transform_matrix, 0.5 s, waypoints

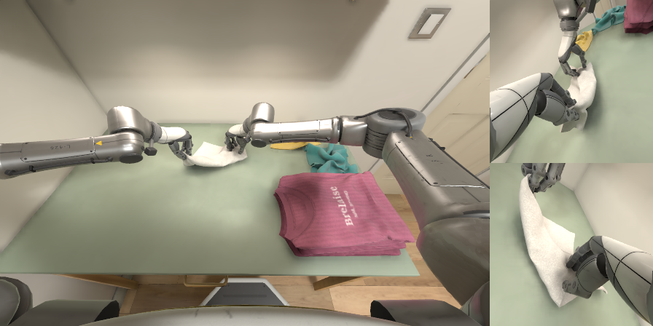R 677 40 792, 1 0 -100, 58 82 1, 29, tips 15 30 134, 25 74 135, 7 77 135, -11 71 131. L 585 226 854, 7 0 -100, -71 71 -5, 0, tips 17 -43 135, 26 -56 136, 8 -53 137, -11 -51 131. Base. Head 0 49. Camera 134 2 1327, 66 0 -76, 0 -100 0
right matrix: -0.818 0.575 0.007 0.677 0.575 0.818 0.002 0.040 -0.004 0.005 -1.000 0.792; gripper: 0.029; thumb: 0.015 0.030 0.134; index: 0.025 0.074 0.135; middle: 0.007 0.077 0.135; ring: -0.011 0.071 0.131
left matrix: -0.706 -0.705 0.067 0.585 -0.707 0.708 0.002 0.226 -0.049 -0.046 -0.998 0.854; gripper: 0.000; thumb: 0.017 -0.043 0.135; index: 0.026 -0.056 0.136; middle: 0.008 -0.053 0.137; ring: -0.011 -0.051 0.131
base: 0.000 0.000 0.000
head: 0.000 0.851

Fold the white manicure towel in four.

right matrix: -0.838 0.543 0.058 0.680 0.546 0.833 0.083 0.025 -0.003 0.101 -0.995 0.831; gripper: 0.035; thumb: 0.014 0.025 0.134; index: 0.025 0.076 0.135; ring: -0.011 0.077 0.131
left matrix: -0.706 -0.705 0.068 0.585 -0.707 0.708 0.002 0.226 -0.049 -0.047 -0.998 0.854; thumb: 0.022 -0.082 0.115; index: 0.020 -0.033 0.125; middle: 0.005 -0.040 0.129; ring: -0.011 -0.052 0.132
head: -0.003 0.851
